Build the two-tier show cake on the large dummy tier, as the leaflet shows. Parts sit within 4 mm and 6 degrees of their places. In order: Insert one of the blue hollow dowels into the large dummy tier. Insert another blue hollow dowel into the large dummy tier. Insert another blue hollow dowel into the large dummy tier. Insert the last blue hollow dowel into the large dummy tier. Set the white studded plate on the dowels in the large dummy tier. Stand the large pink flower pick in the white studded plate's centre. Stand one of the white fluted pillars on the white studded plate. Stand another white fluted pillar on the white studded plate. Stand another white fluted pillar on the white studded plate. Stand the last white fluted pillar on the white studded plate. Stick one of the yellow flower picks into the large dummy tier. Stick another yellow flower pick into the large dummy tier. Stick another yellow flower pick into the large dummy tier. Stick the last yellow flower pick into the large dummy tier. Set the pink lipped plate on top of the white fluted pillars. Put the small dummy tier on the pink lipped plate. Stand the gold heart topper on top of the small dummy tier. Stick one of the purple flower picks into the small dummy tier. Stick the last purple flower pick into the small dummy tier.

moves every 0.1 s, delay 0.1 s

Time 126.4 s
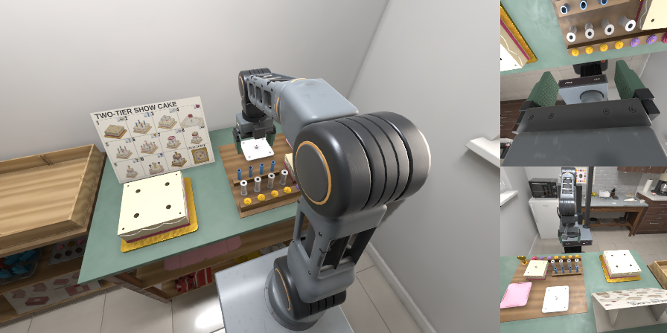C549 R503604365500600501595499532094e526538286

hold
B505500500
B516500500
B526500500
B526500500
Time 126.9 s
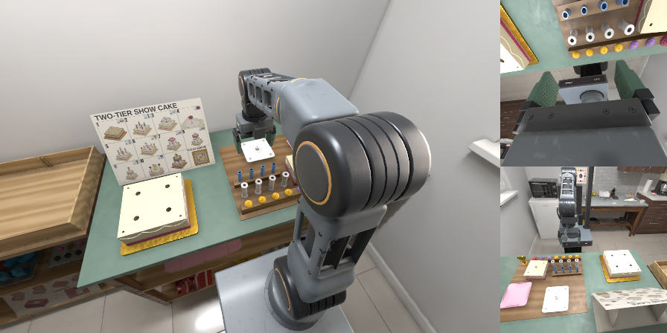C549 R503605365500600501595499532094e527538284

B515500500
hold
hold
hold
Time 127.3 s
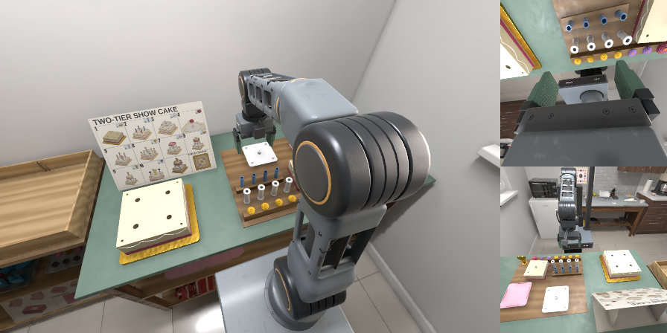C549 R503604365500600501595499532094e526538286

hold
hold
R498507500500500500460
R496516502500500500460
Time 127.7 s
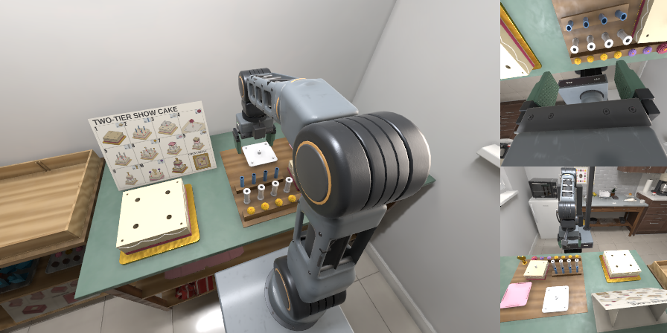C549 R503606365500600501595499532094e526538286

R492529503500500500460
R489540503
R487547504500501500500
R488548505
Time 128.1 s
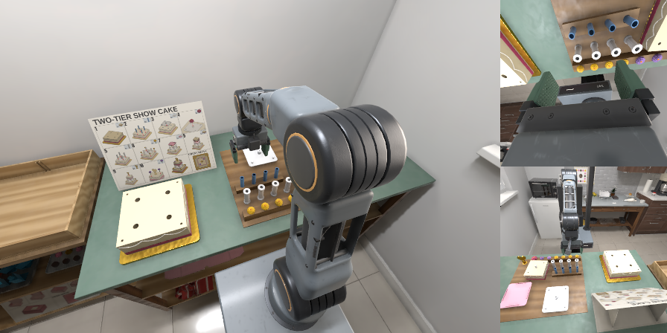C549 R498625367501600500595499532090e523540293

R489544504
R490537503500500501460
R492530503500500501460
R494523503500500500464
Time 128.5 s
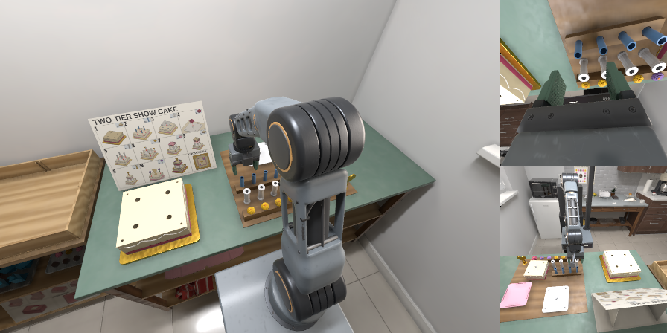C549 R494639369500600500595500532059e519543302

R495515502
R497509501
R499504501
hold
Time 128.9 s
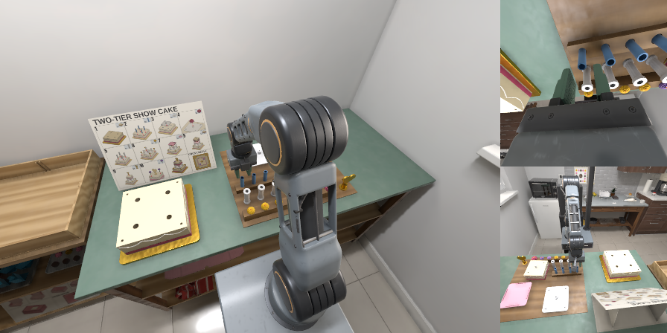C549 R492644369500600500595500532032e517545305

hold
R499506500
R498513500501501501500
R498515500
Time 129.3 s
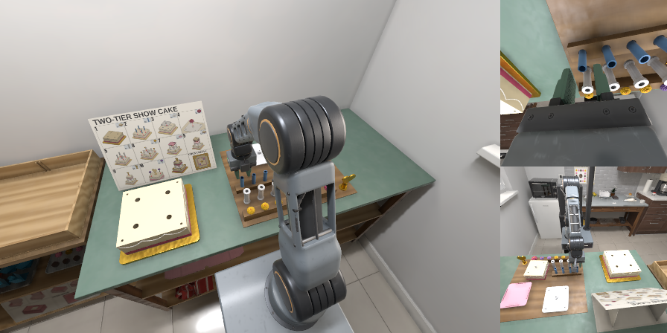C549 R492647369500600500595500531032e516545307

R499513500
R500510500
R500506500
hold
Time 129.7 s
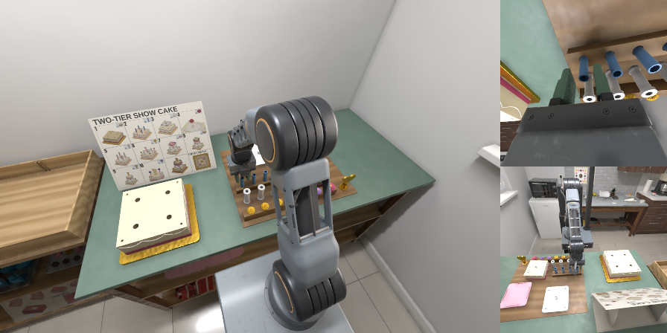C549 R492651369499600501595500531032e515547309

R500501500
hold
hold
R500500500500500500478
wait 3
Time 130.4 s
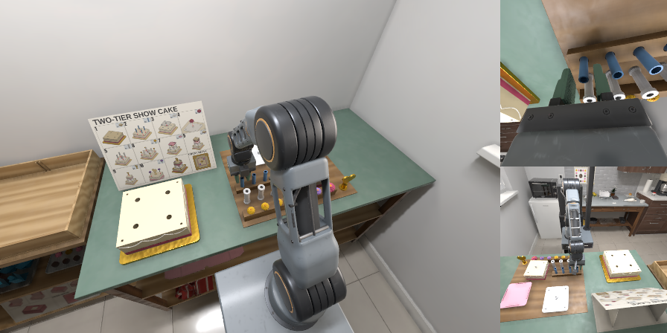C549 R492651369499600501595500531032e515547309

hold
hold
hold
hold
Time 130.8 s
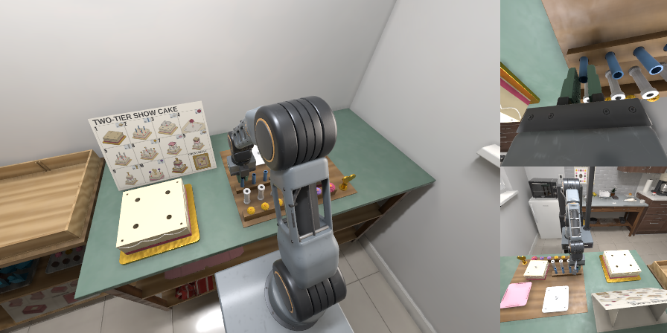C549 R492651369499600501595500531015e515547309

R500498500500500500495
R500492500500500500504
R500486500
R500482500
R499482500
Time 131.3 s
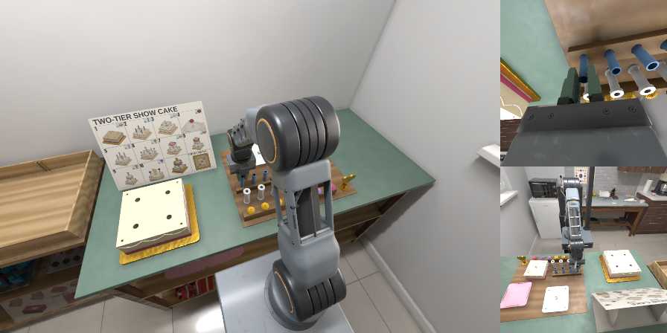C549 R492647369499600501595500531015e517545306

R494481498500498500500
R489481496500495500500
R486482496499494500500
R484484497499494500500
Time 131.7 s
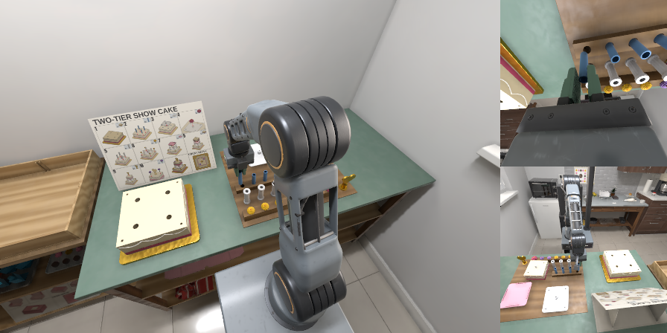C549 R488639368499600501594500535015e517543302

R483488497500494500500
R480491496500494500500
R469492493500493500500
R455491490500493500500
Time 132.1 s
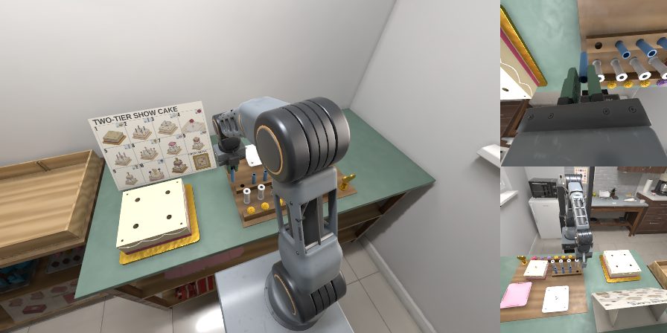C549 R480634367500600500590500544015e514543301

R446491485500493500500
R443491484500494500500
R444492484499494500500
R447493484499495500500
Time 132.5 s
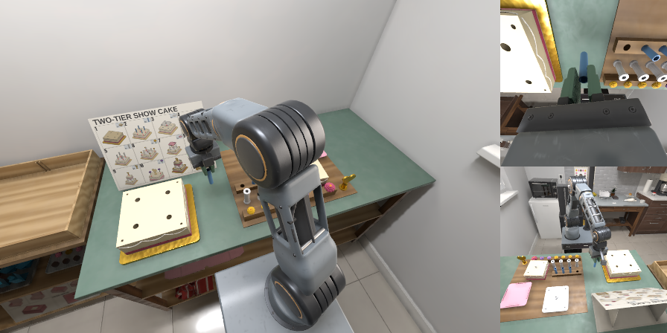C549 R456629360501600501585499553015e505546301

R454494486500496501500
R462495489500497501500
R471497492500498501500
R477498493500498500500
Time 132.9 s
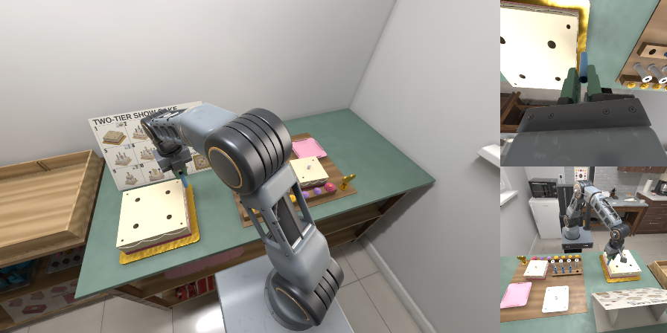C549 R437627354500600500582500558015e497550302

R478497493500498500500
R474497493500498500500
R462497489499497500500
R452497486499496500500
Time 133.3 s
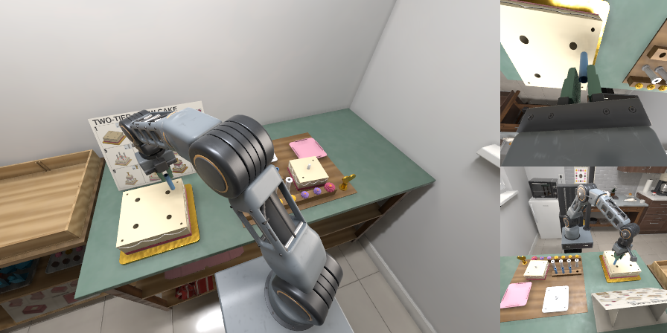C549 R426626351501600500580499560015e489555302

R451499485500496500500
R456501487500496501500
R465503490500497501500
R473506493
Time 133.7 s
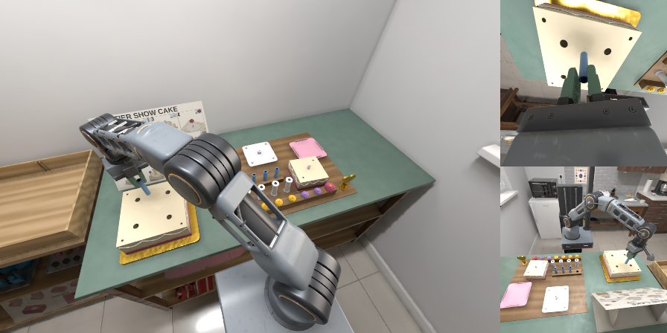C549 R404626345501600500576500565015e477566303

R483507496
R491506499500499501500
hold
R499501500
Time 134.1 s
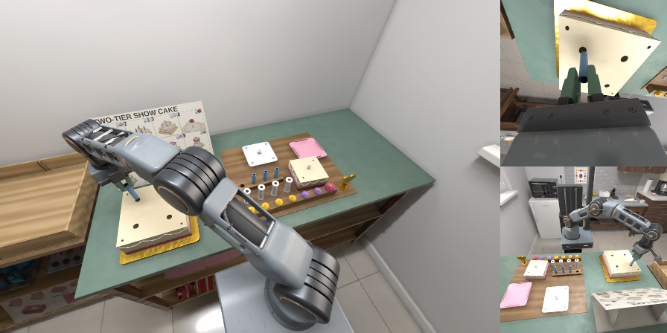C549 R399628343500600500575500566015e473570304

hold
R500500500
hold
R500502500
R500504500501500500500
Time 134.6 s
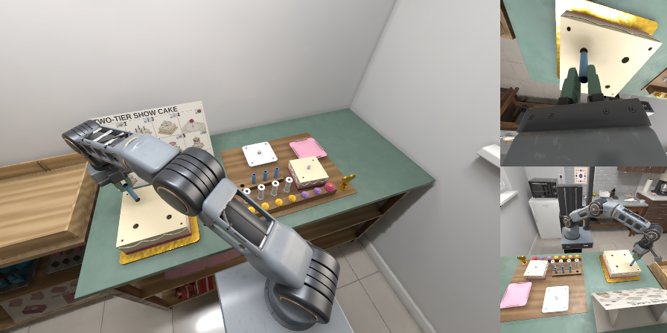C549 R399628344500600500575500566015e473570304

R500506500
R500505499
R500506500
R500505500
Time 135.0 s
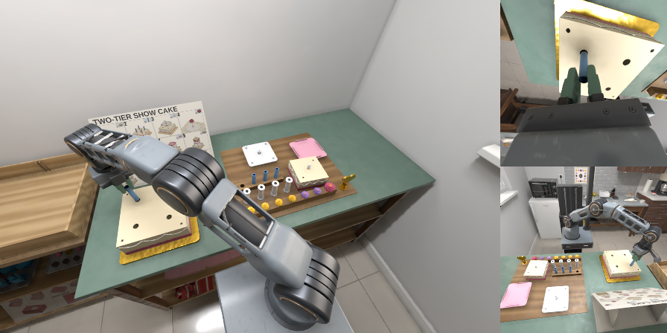C549 R399631343500600501575500566015e473570304

R500505500
R500504500
hold
hold
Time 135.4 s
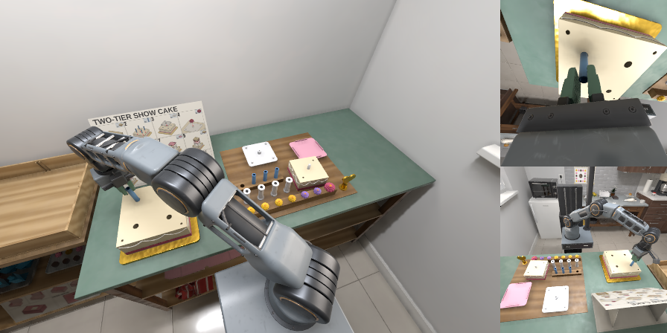C549 R399633343500600501575500566015e472571304

hold
R500507500
R500515500
R500523500
R500526500
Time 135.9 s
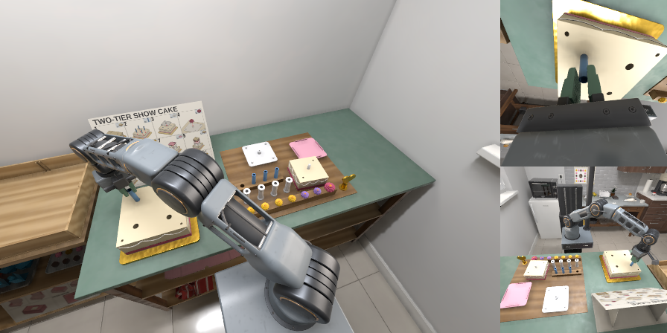C549 R399637343500600501575500566015e472572304

R500525500
R500520500
R501513500
R500508500
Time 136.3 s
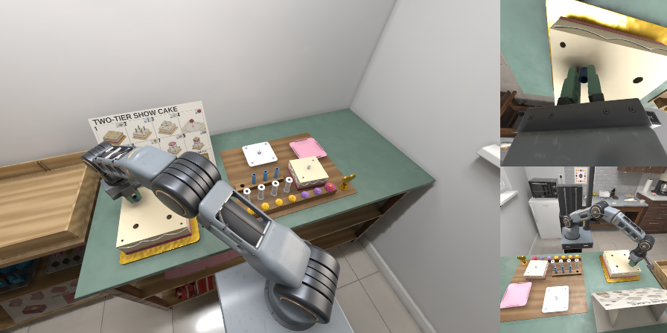C549 R399648343500600501575500566015e470574305

R500503500
hold
hold
hold
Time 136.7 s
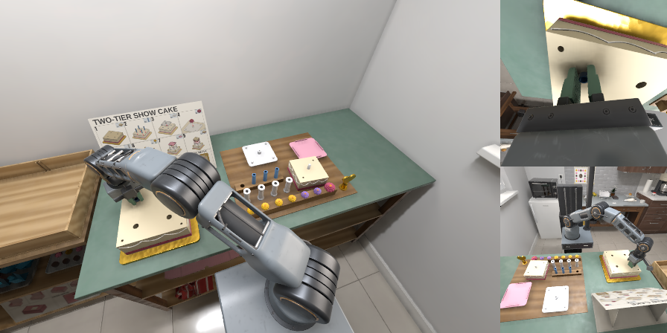C549 R399648343500600501575500566015e470575305

R500500500500501500517
hold
hold
hold
hold
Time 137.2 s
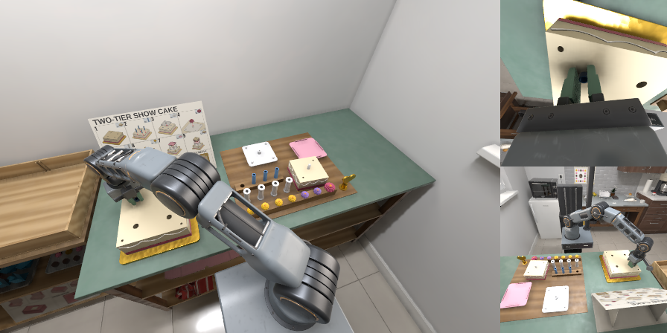C549 R399648343500600501576500565016e470575305

hold
hold
hold
R500499500
R500494500
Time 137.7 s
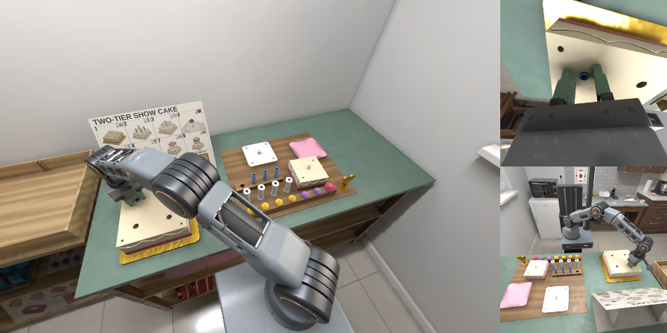C549 R399648343500600501576500565032e470575305

R501488500
R507485500500502500500
R515485501500504500500
R532486507500504500500
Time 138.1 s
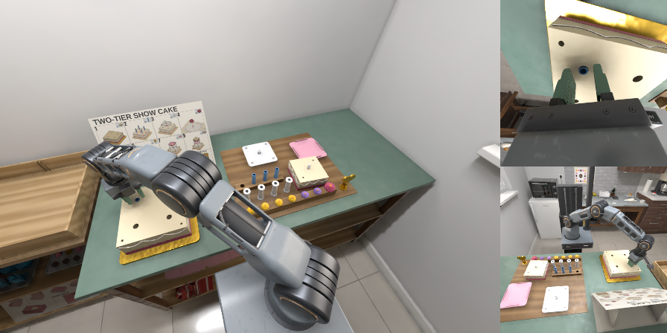C549 R401643343500600501577500564032e473570304

R549489512500504500500
R556493515500503500500
R555496515500502500500
R548498514
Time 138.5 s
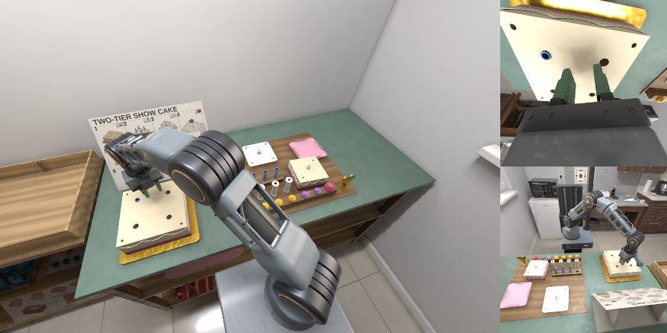C549 R421639349499600501580500560032e488556304

R540499512500501499500
R530500509
R523501507
R524501507
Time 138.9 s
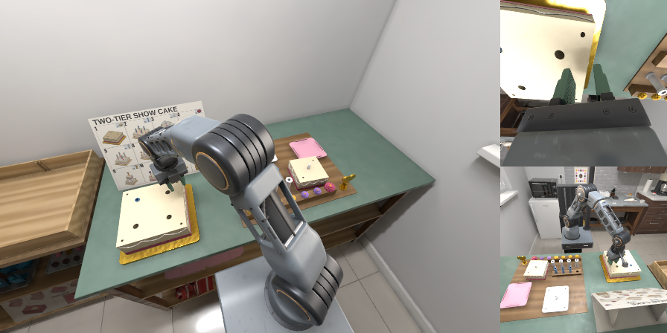C549 R437639353500600501581500559032e495551303

R530500509
R543500514500501500500
R554501517
R560501518500501500500
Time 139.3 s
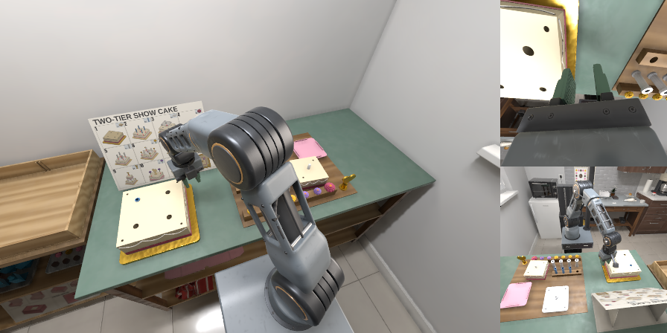C549 R453639358499600501581500558032e504547303

R561501518
R560501519500501500500
R558501518
R552501517500501499500
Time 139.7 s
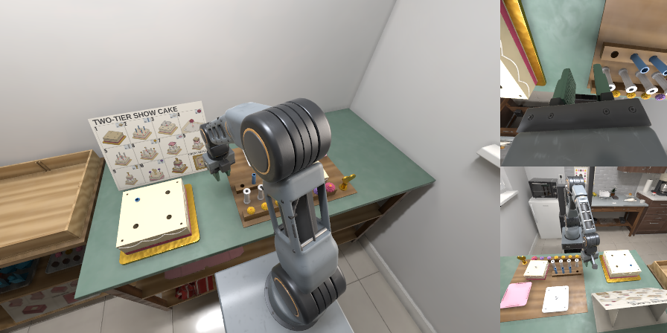C549 R483640367499600501582501557032e515544303

R545501514
R535500511
R527501509500501499500
R519504507
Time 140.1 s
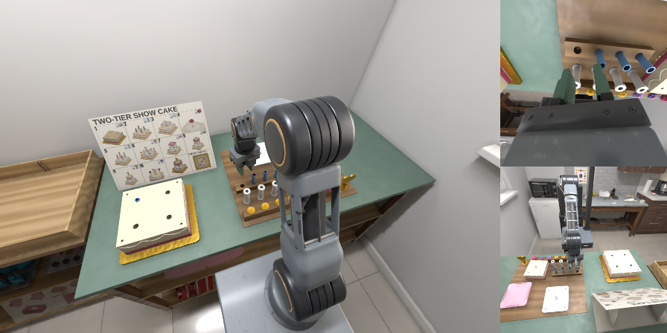C549 R499640372499600500583500556032e520544305

R513507504500502500500
R508508501
R505508500
R502505500
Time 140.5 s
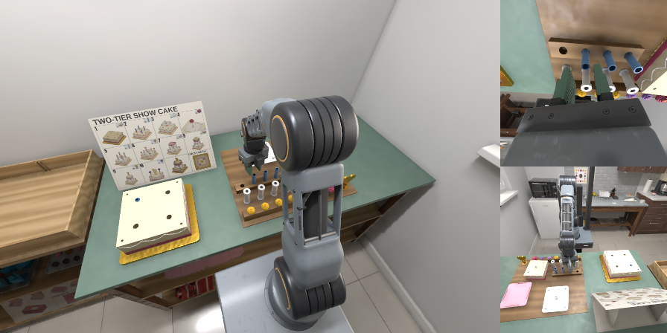C549 R503643373499600500584501554032e521545307

R500502500
hold
hold
R500506500
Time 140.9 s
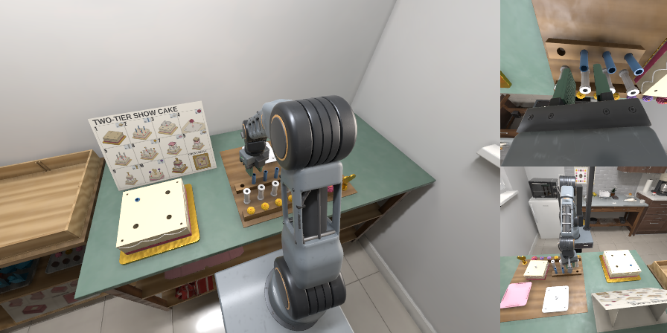C549 R503644373499600500584500555032e521545307

R500512500500500499500
R500513500
R500512499
R500509500
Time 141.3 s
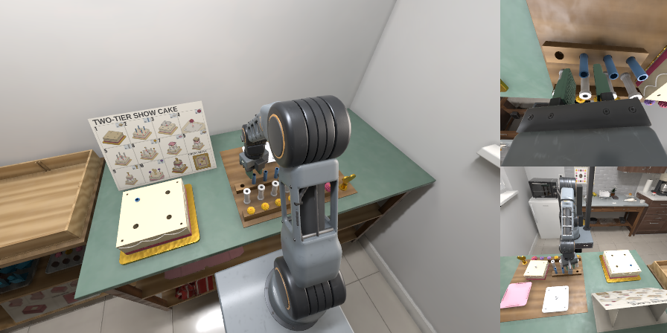C549 R503650373500600500584500555032e520546310

R500506500
hold
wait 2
R500500500500500500478
hold
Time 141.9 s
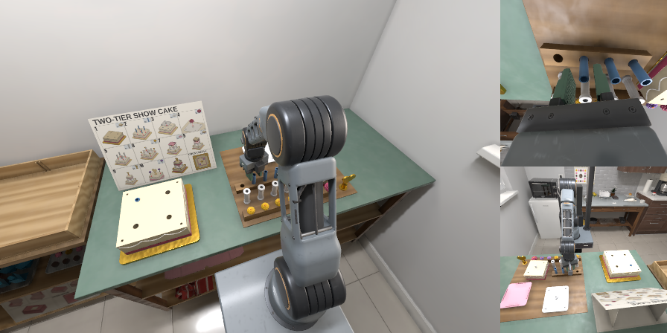C549 R503651373500600500584500555032e520547311

hold
hold
hold
hold
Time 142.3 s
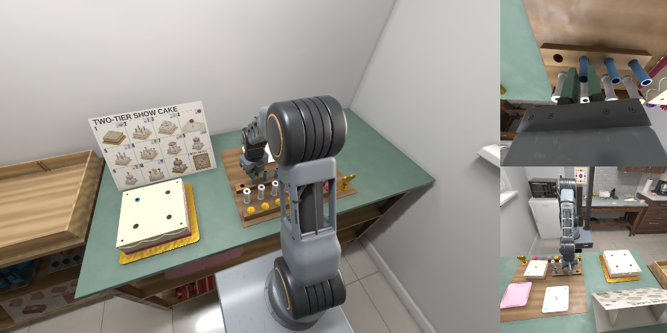C549 R503651373500600500584500555015e520547311

R500496500
R500489500500500500495
R500484500500500500504
R500482500
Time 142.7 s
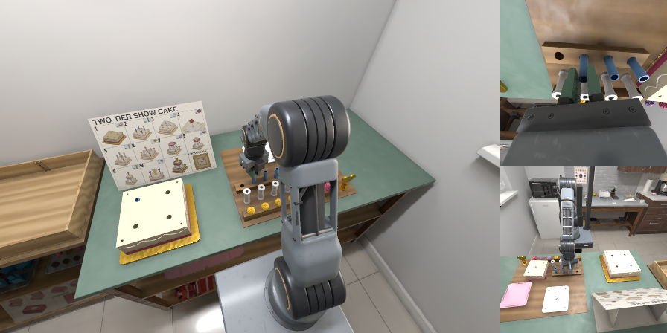C549 R503647373500600500584500555015e520546308

R498481500
R494480501
R490483500
R487488499
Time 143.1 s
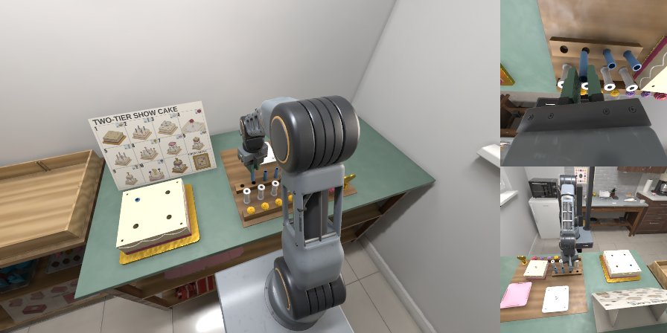C549 R501639373500600500584499555015e520544304

R484492498
R479496495
R468496491
R455493487
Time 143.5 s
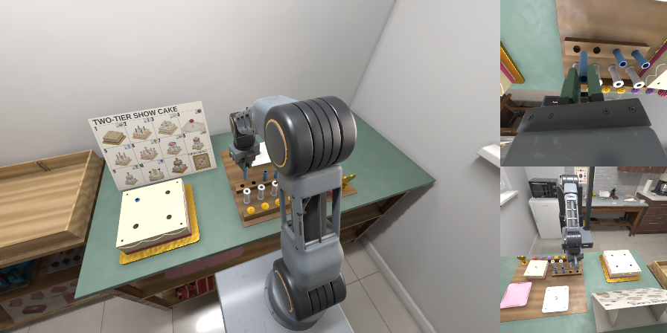C549 R488636370501600500584499554015e517544303

R447491484
R445490483
R448490484
R454491486
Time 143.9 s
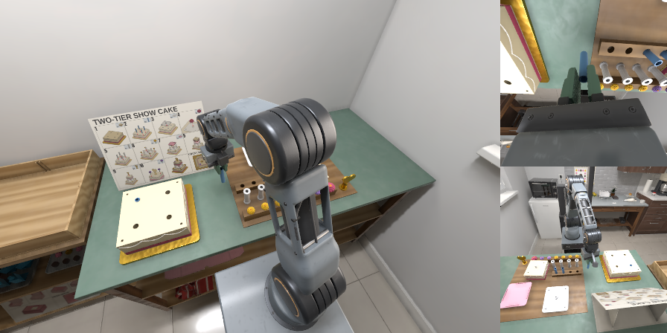C549 R465631363501600500584499554015e510545301

R462492488
R470494490
R476495492
R480496494
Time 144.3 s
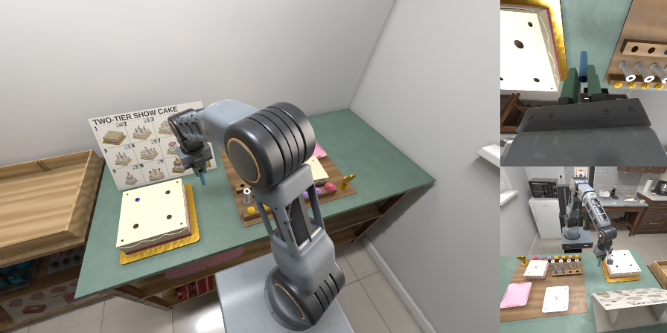C549 R453629359500600500584499554015e505546301

R476496493
R465494489
R457494487
R456495487
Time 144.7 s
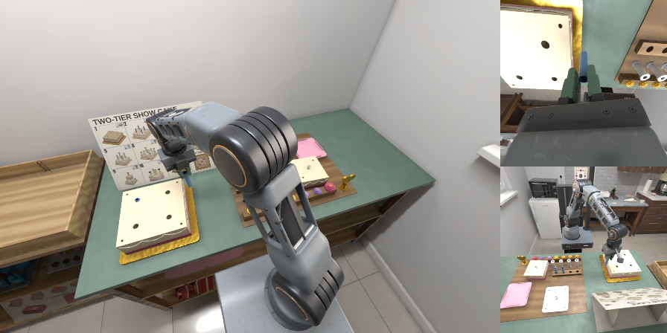C549 R439627355500600500584499554015e498549301

R462499490
R469503493
R478505497500499501500
R487506500
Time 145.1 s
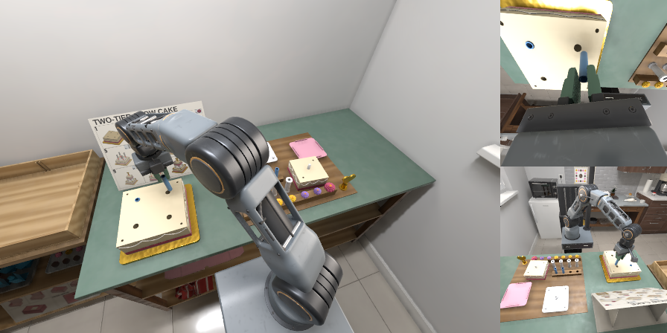C549 R425627351500600500584500555015e490554303

R495505501
hold
R500500500
hold
hold
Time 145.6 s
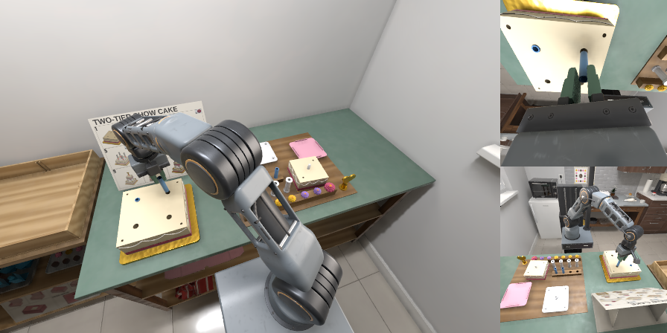C549 R423628352500600500583500555015e489555303

R501501500
R501504500
R500505500
R500506500
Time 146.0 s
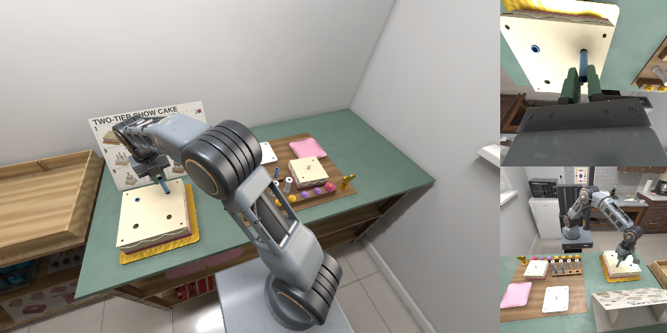C549 R424630352500600500583500555015e489555303

R500505500
R500505500
R500504500
hold
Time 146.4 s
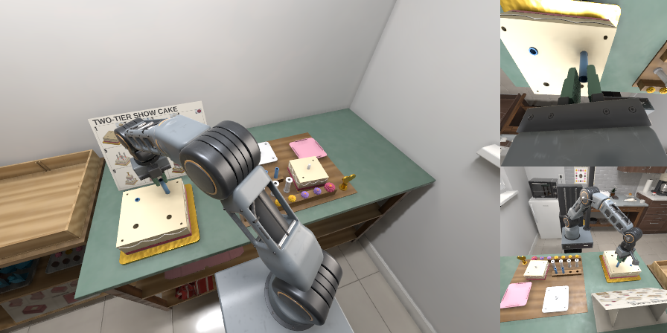C549 R424632352500600500583500555015e488556304

R500500500
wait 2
R500507500
R500516500
R500524500
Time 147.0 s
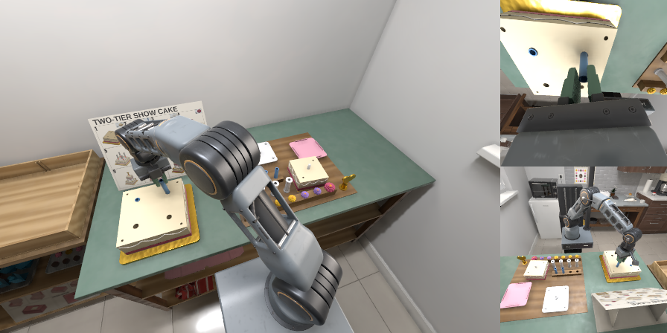C549 R423636352500600500583500555015e487557304

R500527500
R500525500
R500520500
R501513500
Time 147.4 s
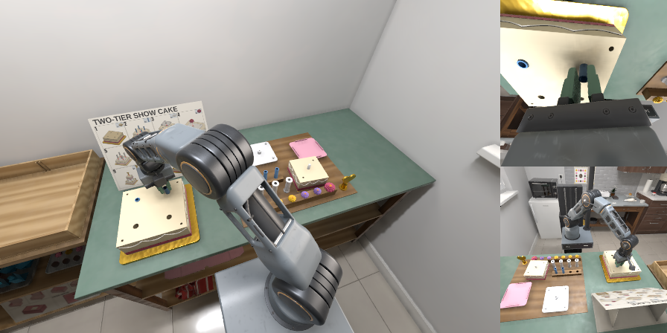C549 R423645352500600500583500555015e485560306

R500508500
hold
R500501500
hold
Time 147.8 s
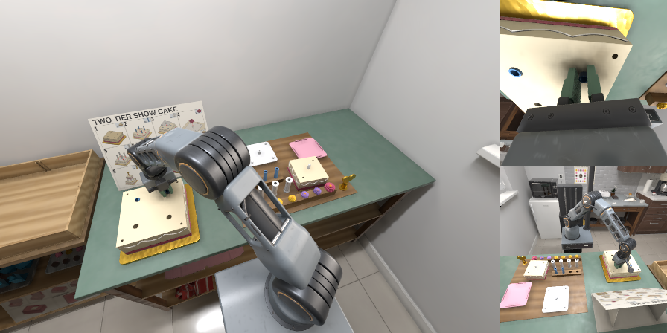C549 R423648352500600500583500555015e484560307

hold
R500500500500501500517
hold
hold
hold
